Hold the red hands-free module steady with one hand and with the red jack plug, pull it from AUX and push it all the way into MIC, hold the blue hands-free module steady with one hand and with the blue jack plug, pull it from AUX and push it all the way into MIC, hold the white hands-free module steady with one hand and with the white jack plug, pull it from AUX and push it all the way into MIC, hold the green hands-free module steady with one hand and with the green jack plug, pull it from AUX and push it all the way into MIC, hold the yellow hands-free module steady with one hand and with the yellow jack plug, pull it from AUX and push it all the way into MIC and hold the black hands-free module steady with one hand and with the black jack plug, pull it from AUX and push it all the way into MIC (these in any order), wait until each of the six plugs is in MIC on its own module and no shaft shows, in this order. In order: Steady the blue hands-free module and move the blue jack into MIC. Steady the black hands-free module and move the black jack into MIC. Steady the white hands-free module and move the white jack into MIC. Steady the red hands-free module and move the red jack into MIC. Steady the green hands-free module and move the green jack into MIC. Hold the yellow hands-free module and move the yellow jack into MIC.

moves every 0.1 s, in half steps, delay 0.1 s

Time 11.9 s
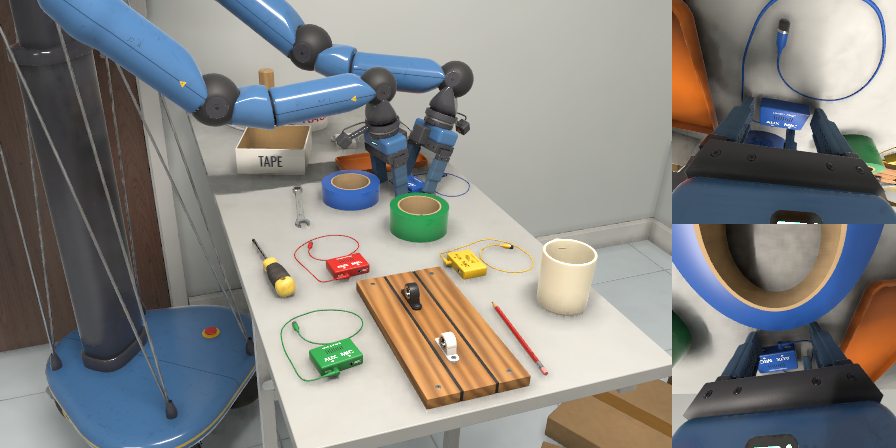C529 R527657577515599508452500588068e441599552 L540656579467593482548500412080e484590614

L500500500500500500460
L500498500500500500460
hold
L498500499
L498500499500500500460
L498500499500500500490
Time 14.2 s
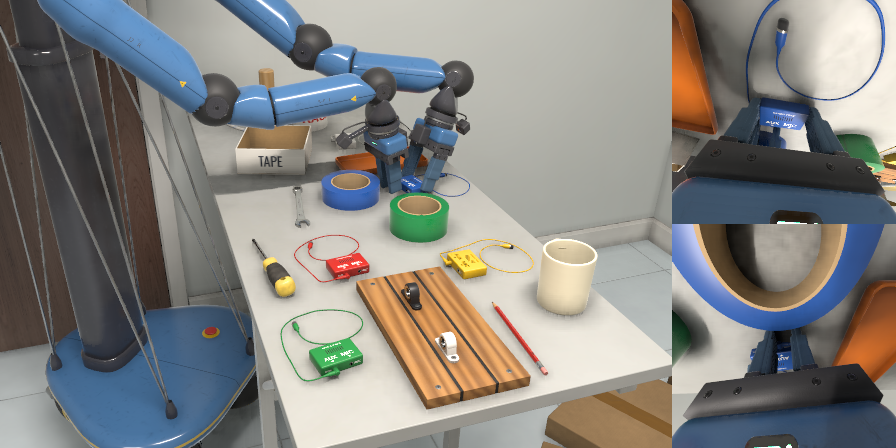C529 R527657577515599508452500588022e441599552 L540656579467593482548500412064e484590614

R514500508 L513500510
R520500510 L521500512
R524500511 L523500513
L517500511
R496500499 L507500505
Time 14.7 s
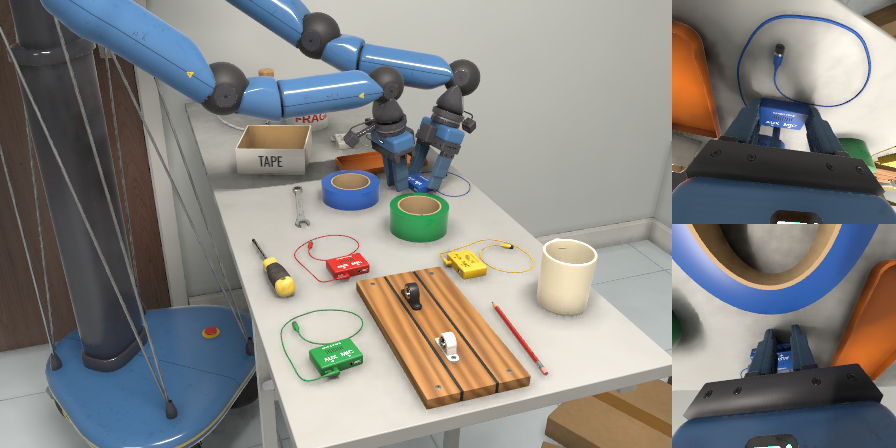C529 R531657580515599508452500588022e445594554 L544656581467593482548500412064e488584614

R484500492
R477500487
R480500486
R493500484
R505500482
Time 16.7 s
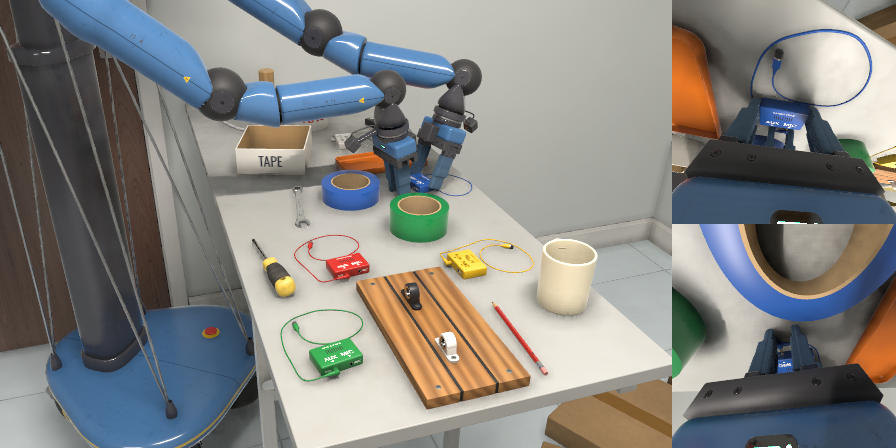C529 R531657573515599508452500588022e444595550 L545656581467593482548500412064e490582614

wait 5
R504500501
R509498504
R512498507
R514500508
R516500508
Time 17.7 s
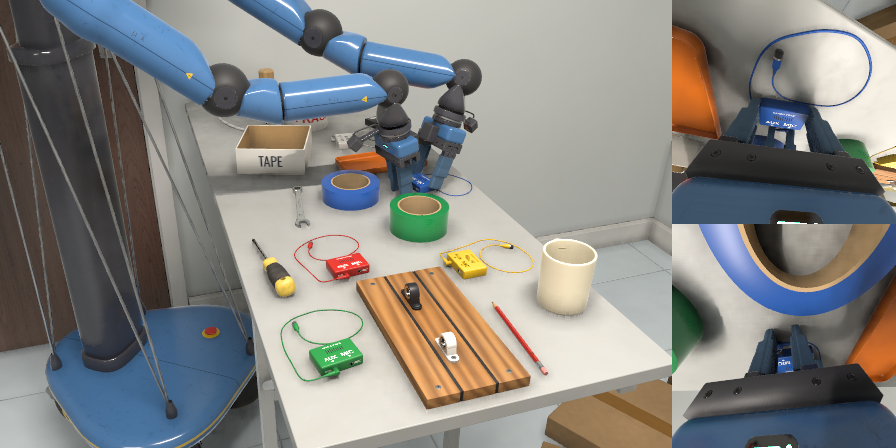C529 R533657573515599508452500588022e446593551 L545656581467593482548500412064e490582614

R516500508
R518498509
R516498508
R510498506
hold
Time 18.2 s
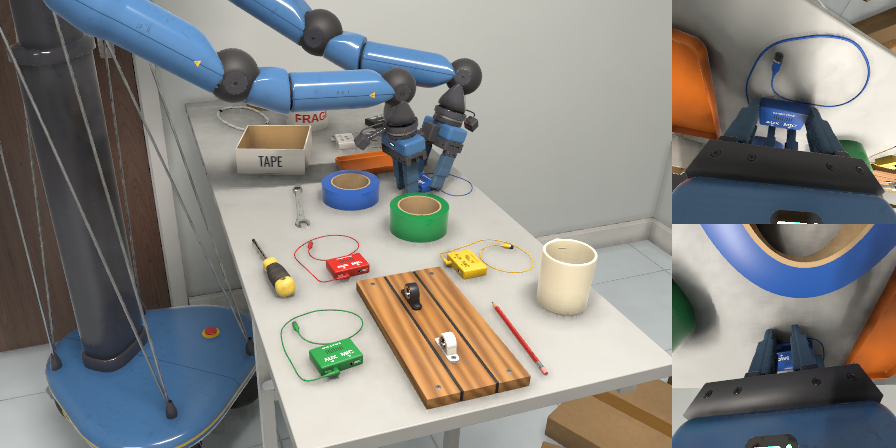C529 R536657575514599508452500588022e451587553 L546656582469593482549500413064e490582615

R498498499
R491498495
R493498495
R496498499
hold
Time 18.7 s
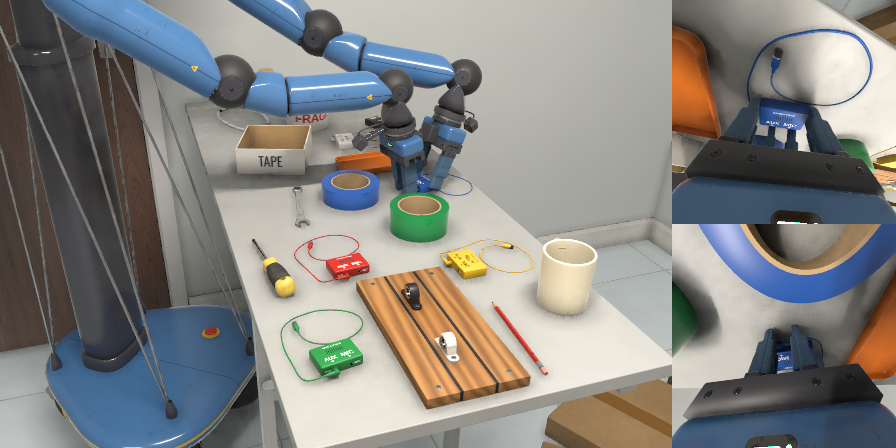C529 R535657574515599508452500588022e449590552 L545656581467593482548500412064e490582614

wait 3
R498498499
hold
hold
R498498499500500500524
hold
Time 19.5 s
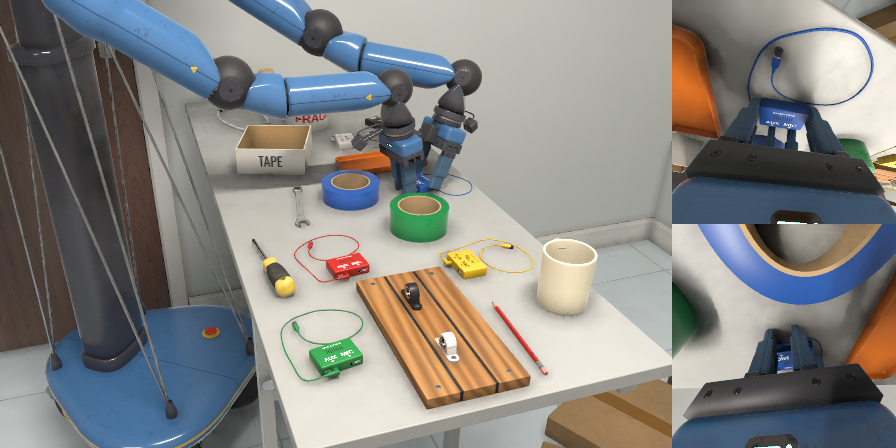C529 R535657574515599508452500588022e448590552 L545656581467593482548500412064e490582614

hold
hold
hold
R500498500
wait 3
R497496501
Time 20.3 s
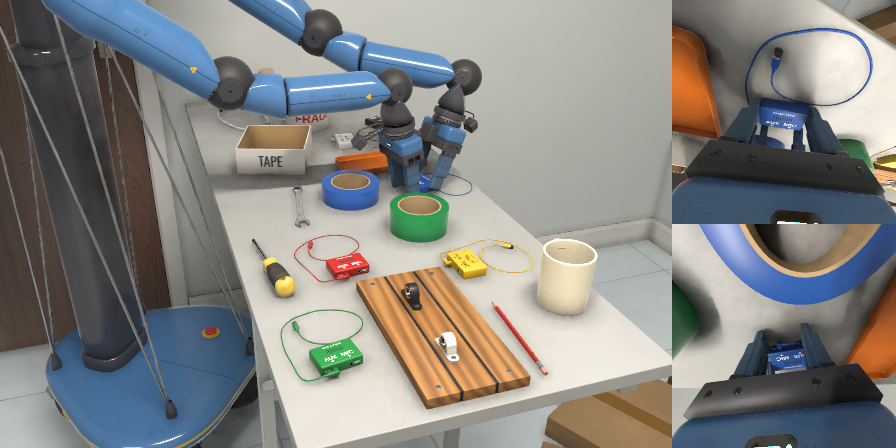C529 R535657574515599508452500588046e448591552 L545656581467593482548500412064e490582614

R495490502
R494482504
R494476504
R495474502
R496478500
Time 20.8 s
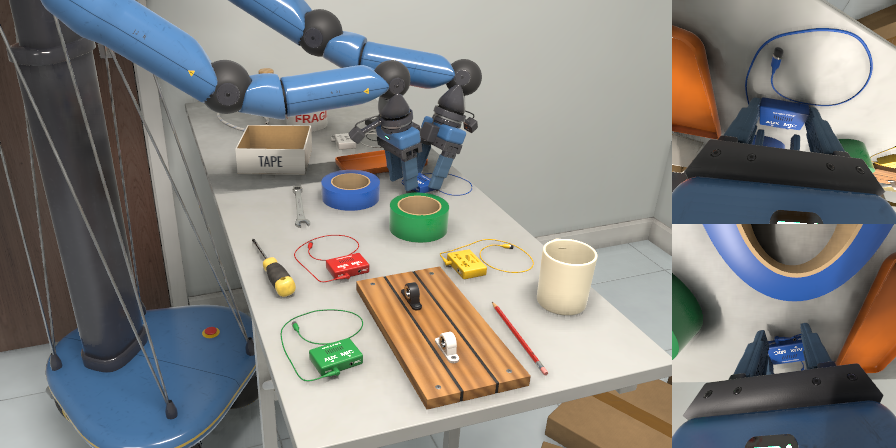C529 R533653575515598508452500588046e447592552 L545656581467593482548500412064e490582614

R497486501
hold
hold
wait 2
R500500500500500500534 L500500500500500500516
hold
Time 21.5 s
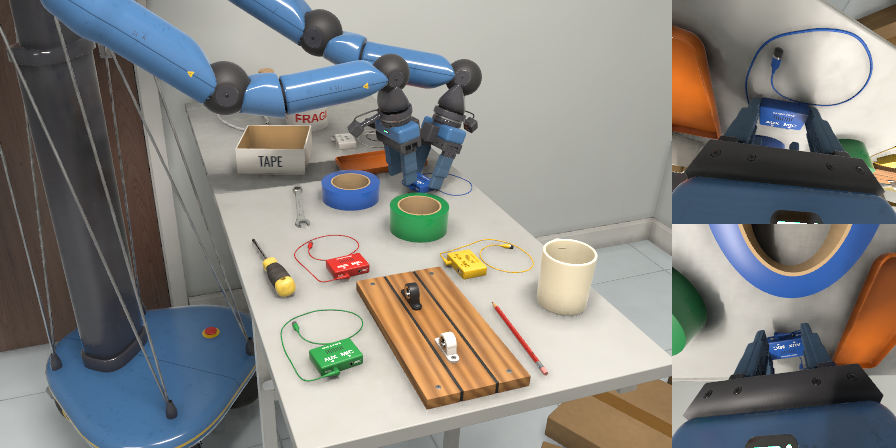C529 R533650575515599508452500588046e446593552 L545656581467593482548500412064e490582614

hold
hold
hold
hold
R498494499 L500496500
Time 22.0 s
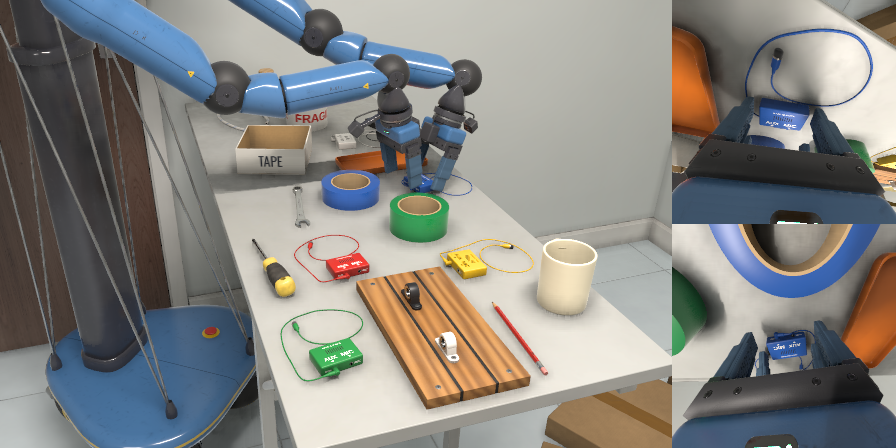C529 R533650575515599508452500588080e446593552 L545656581467593482548500412080e490582614

R498476499 L500476500
R499454497500498500500 L500454500
R496432488503494499500 L501434496503496499500
R488422470504490500500 L505422491507490498500
R478432440508480501500 L510430480515480495500
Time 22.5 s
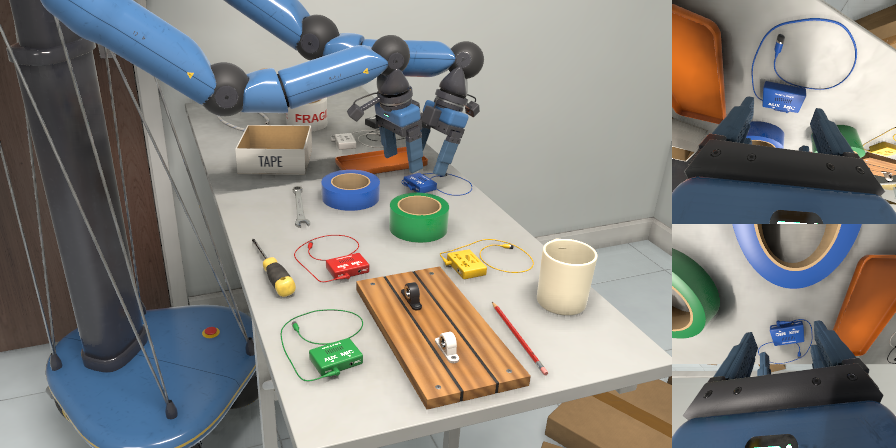C529 R532639573515598510449499586080e446593551 L546645581469593482550501414080e488585615

R473450414513468501500 L511448466520468493500
R477474399516454498500 L502472439521458489500
R485492394520446493500 L493490418523450485500
R491502396520444486500 L484498408520444482500
R496502404521446480500 L482500409514444480500
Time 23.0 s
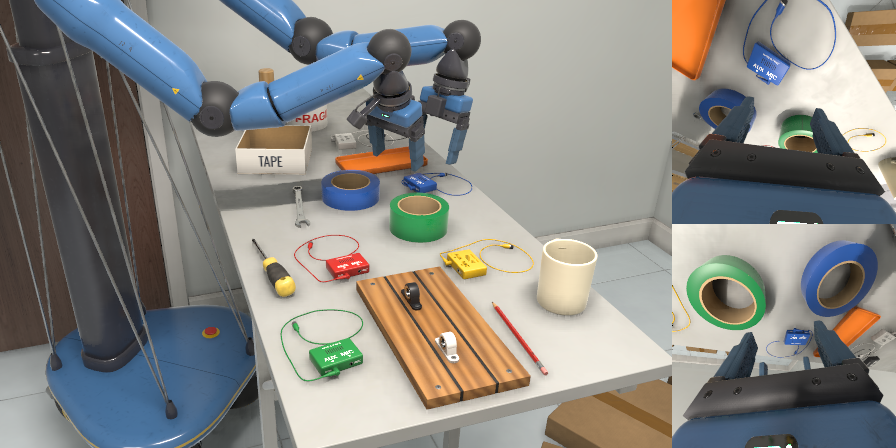C529 R527630548512595529420492560080e444597536 L546635566483598492579508439080e485585606

R505506431516454481500 L474500417509454482500
R515508461511466483500 L470500428505464487500
R517512483507478488500 L475500448501476492500
R513512494503488493500 L483500468500488496500
R507508498501496496500 L491500486501494498500
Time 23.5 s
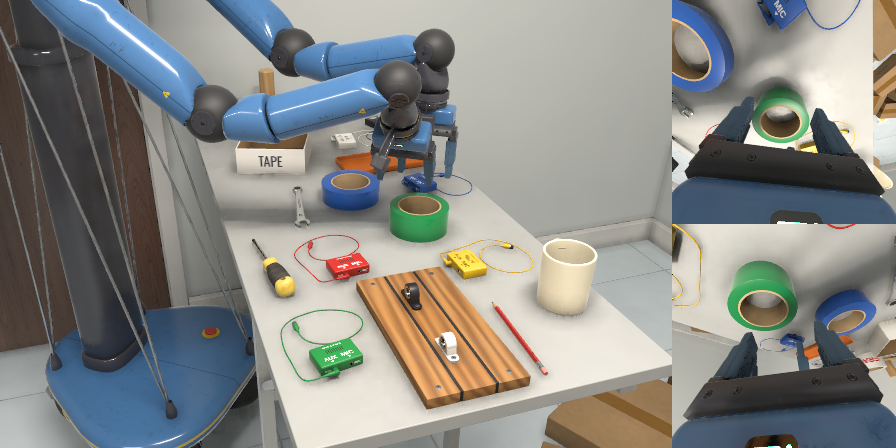C529 R530632535513589545404499529080e445595523 L540635546498600495596500471080e476588595

R502502501 L497500497500498500500
hold
hold
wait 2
R502500501
L499498502
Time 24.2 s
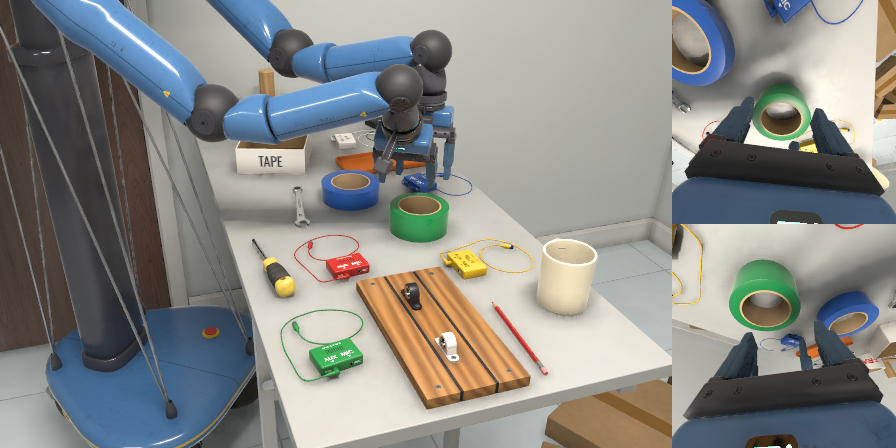C529 R531633535514588545404500528080e445595523 L539635545499600495596500472080e475588594

hold
hold
hold
B500500503
B501500509
B502500519
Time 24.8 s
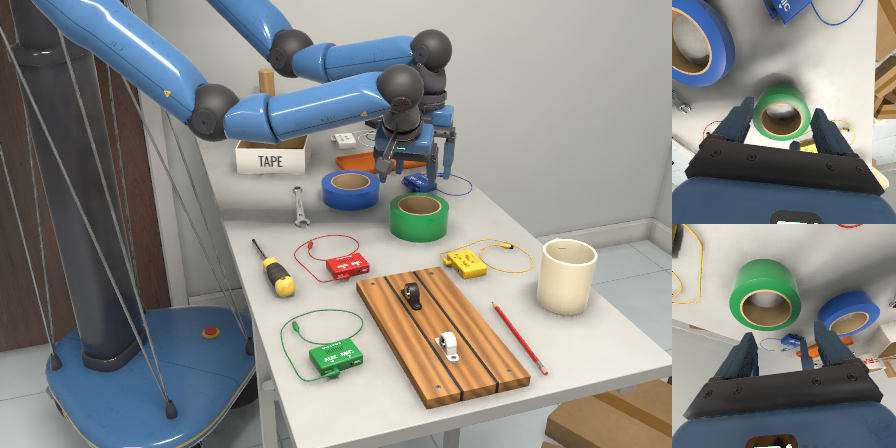C529 R531633536513588545404500528080e446595523 L539635546499600495596500472080e475588594

B502500529
B503500539
B504500548
B505499556
B505499562
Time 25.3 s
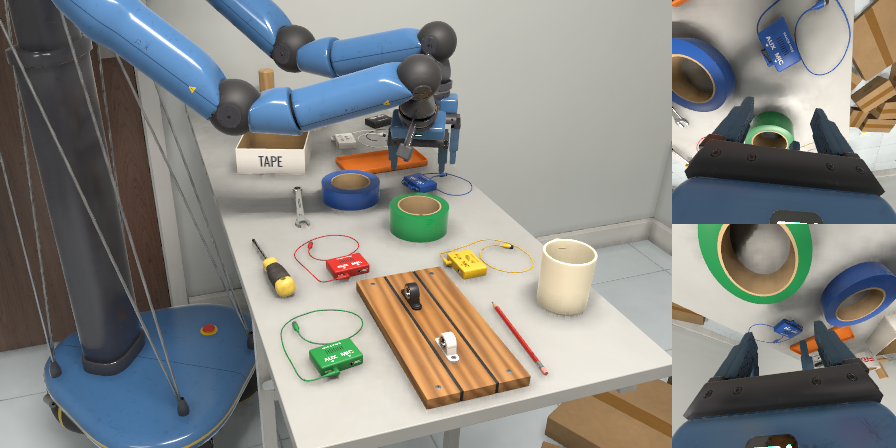C529 R538633554508588546401500516080e455595532 L545635566499600495599500484080e476588606

B505500568
B506500573
B506499577
B506499578
B506500579
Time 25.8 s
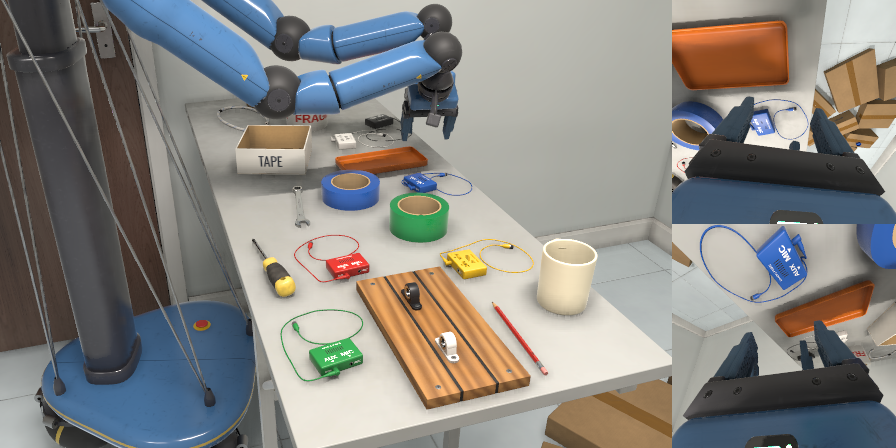C529 R546633597495588547401500489080e472595553 L549635610501600495599500511080e472588630

B507500578
B506499576
B506499573
B505500568
B505500562
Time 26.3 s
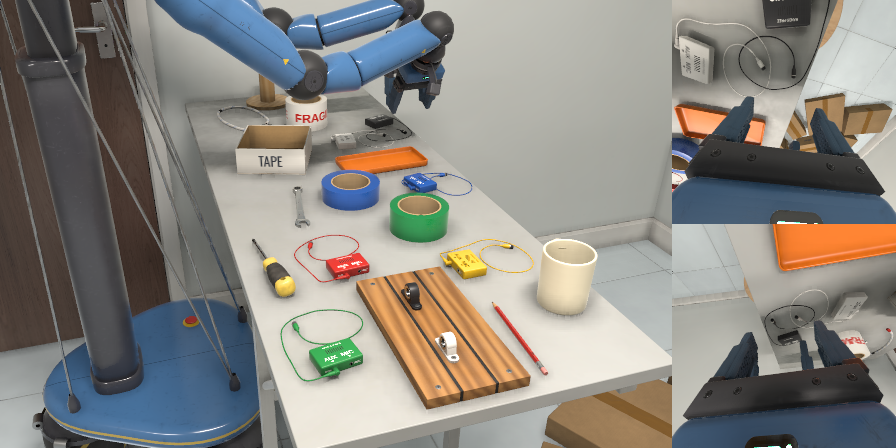C529 R541633645482588543408500461080e482595581 L540635658502600495592500539080e460588655

B504499555
B504499547
B503500538
B502500528
B501500518
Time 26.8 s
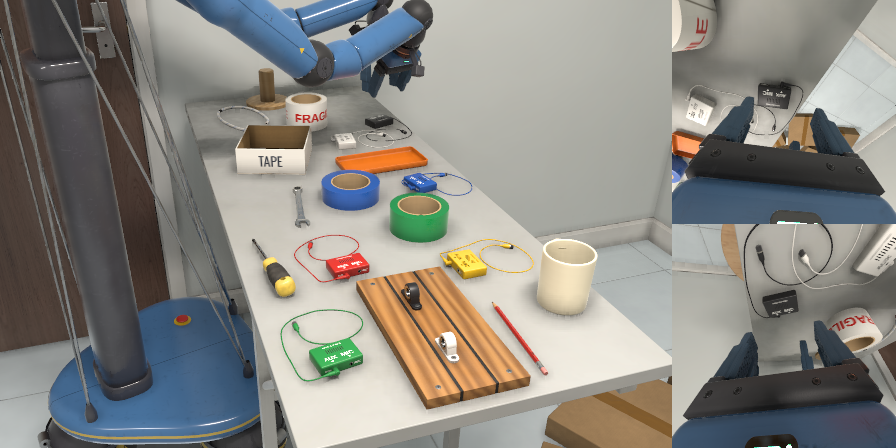C529 R529633675474588539417500444080e485595601 L526635688503600496582500557080e449588669

B501500509
hold
hold
R501518496 L501518498500500500488
R501538496 L501538496
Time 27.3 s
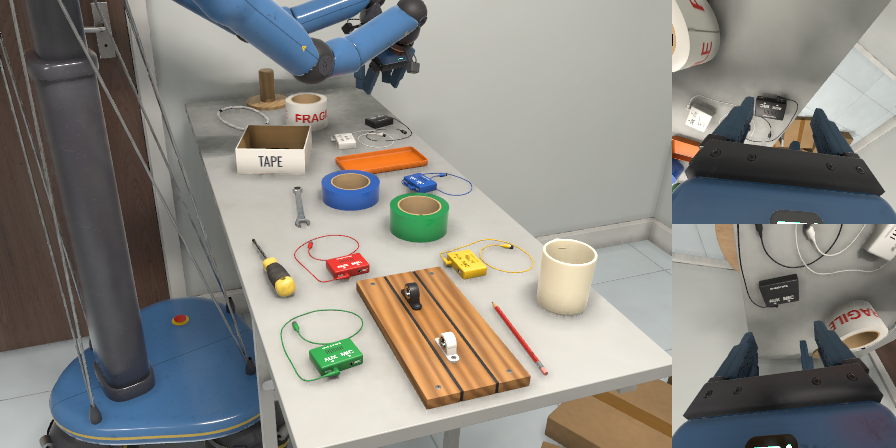C529 R527633680472588538419500441080e485595604 L523635693503600496580500560080e446588671

R502556494 L502556494
R504560495500502500500 L504560495500502500500
R502552494 L504550495
R502534494 L503534497
R501516496 L501516498
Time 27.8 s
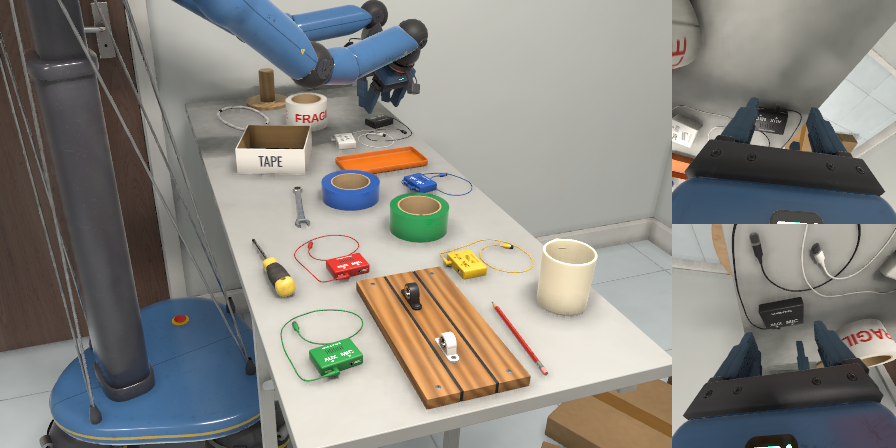C529 R528646678472588538419500441080e484597603 L524649691503600495581501559068e446588671

R500504500
hold
hold
hold
R500512496 L502512494
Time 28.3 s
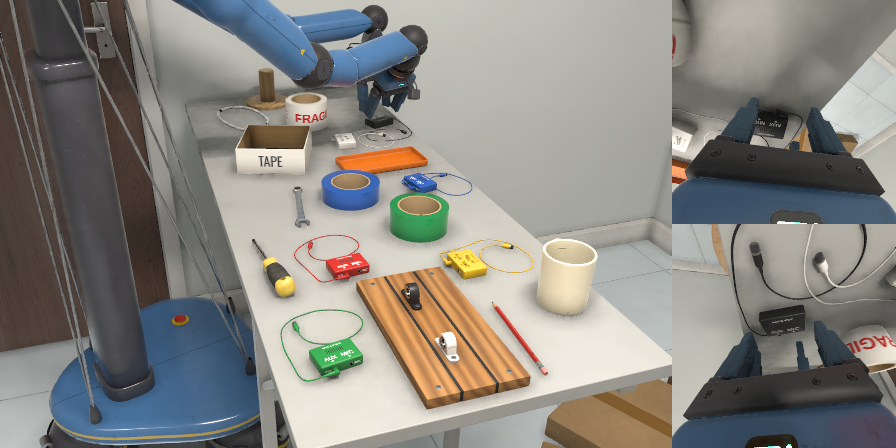C529 R528649678473588538419500441080e484597603 L524651691503600496581500559068e446588670

R500522494500502500500 L503522493
R501526496 L502524494
R501522498 L501522498
R500514500 L500516500
R500508500 L500510500
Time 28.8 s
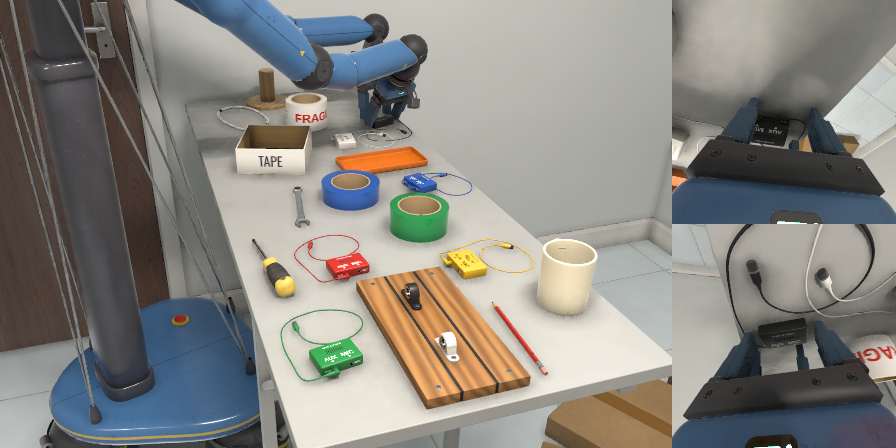C529 R528655677473588538419500442080e484597602 L525657690503600496581500559068e447587670

R500504500
hold
hold
hold
R500498500500500500460 L500500500500502500500
R500498500500500500460
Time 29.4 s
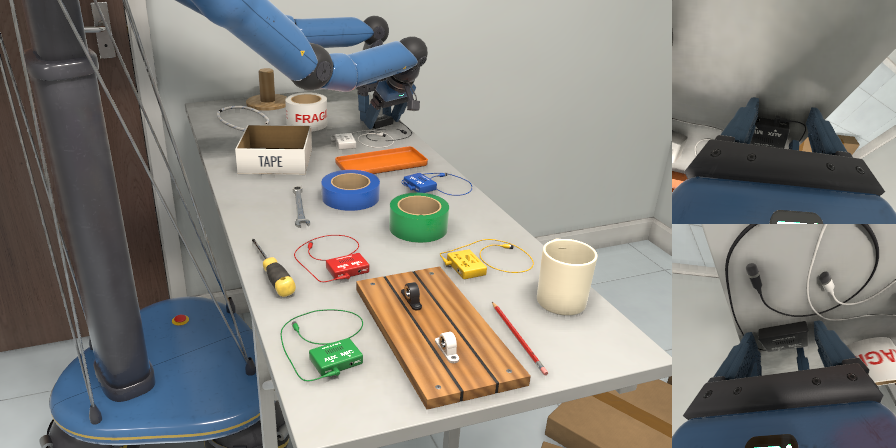C529 R528655677473588538418500442080e484597602 L525658690503600496581500559068e448587670

R500500500500500500460
R498500499500500500460
R498500499500500500460
R500500500500500500490
R500500500500500500490
R500500500500500500490
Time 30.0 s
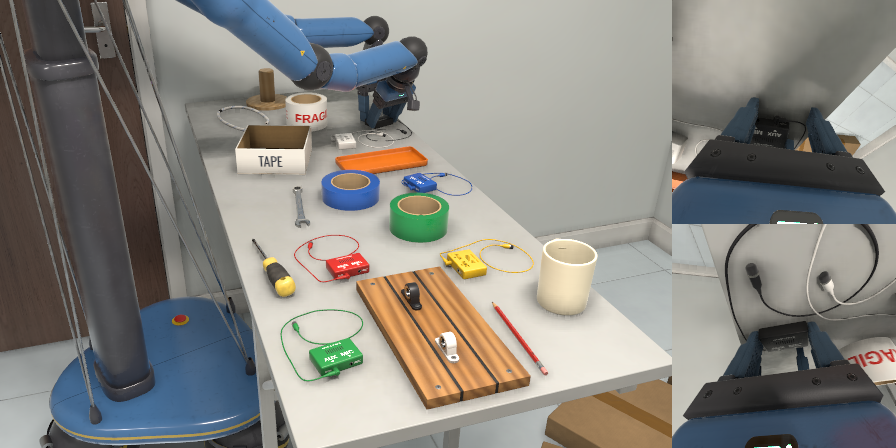C529 R528655677473588538418500442064e484597602 L525658690503600496581500558068e448586670

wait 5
L500500500500500500460
L500500500500500500460
L500498500500500500460
hold
hold
L498500499500500500460
L498500499502500501460
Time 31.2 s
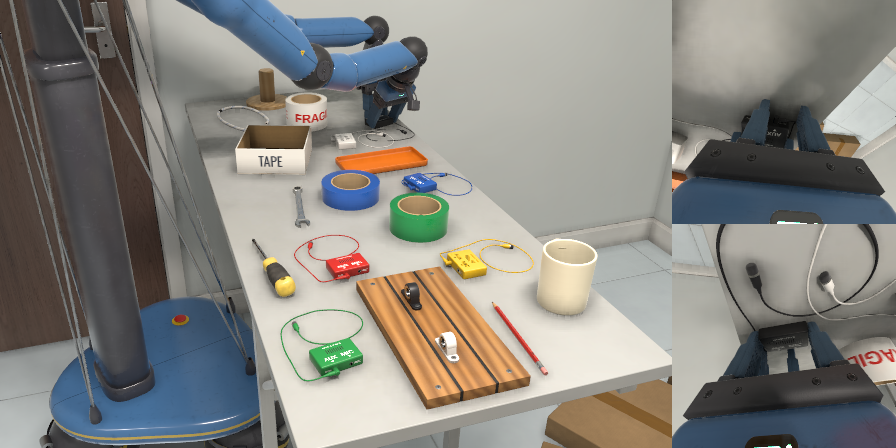C529 R528655677473588538419500442064e484597602 L525657690503600496581500558033e448586670

hold
hold
hold
hold
hold
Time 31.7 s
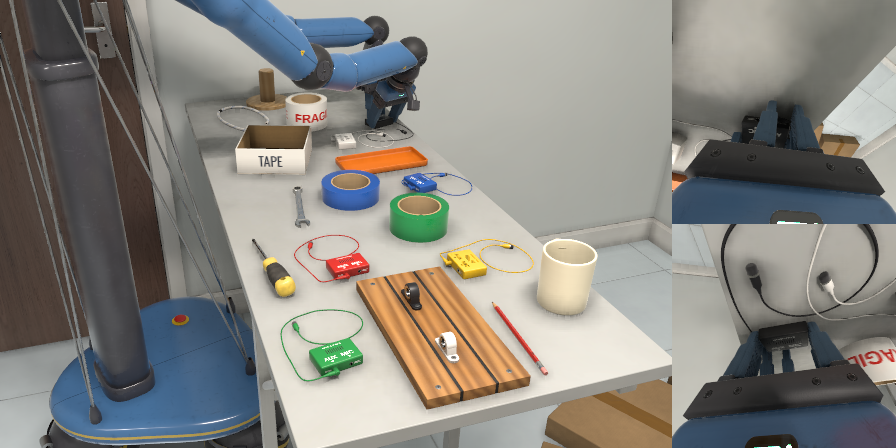C529 R528655677473588538419500442064e484597602 L525657690503600496581500558022e448587670

L497500503
L492500510
L487500516
L485500522500500500500
L482500519
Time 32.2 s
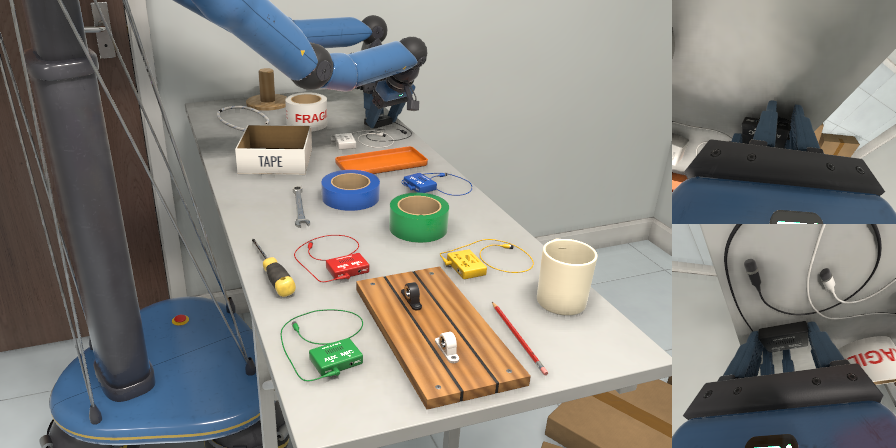C529 R528655678472588539419500442064e484597602 L524657692503600496581500558022e447588670

L483500506
L482500495
L480500486
L481500482
L487500484
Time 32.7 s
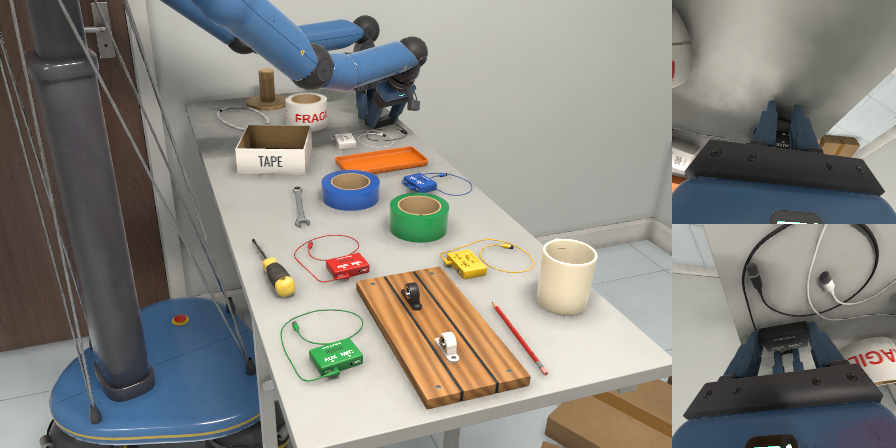C529 R528655677473588538418500442064e484597602 L519657691503600496581499558022e441594670

L493500491
hold
hold
hold
hold
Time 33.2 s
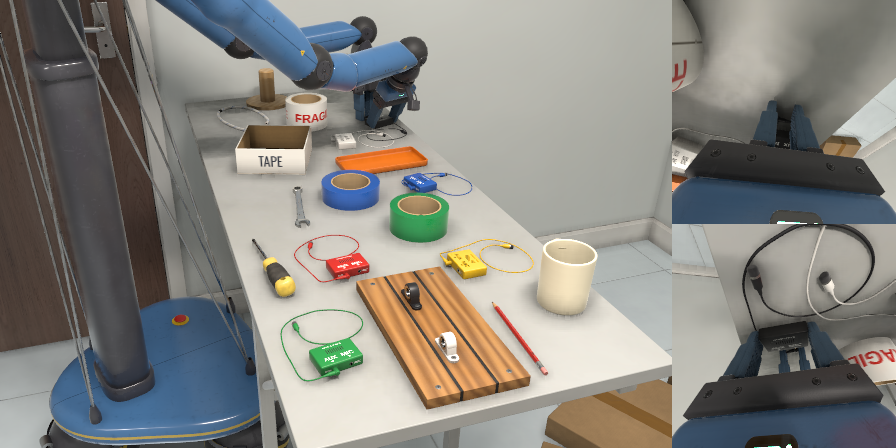C529 R528655677473588538418500442064e484597602 L517658690503600496581500558022e439597668

hold
hold
hold
L502498494
L504498491
L505500491
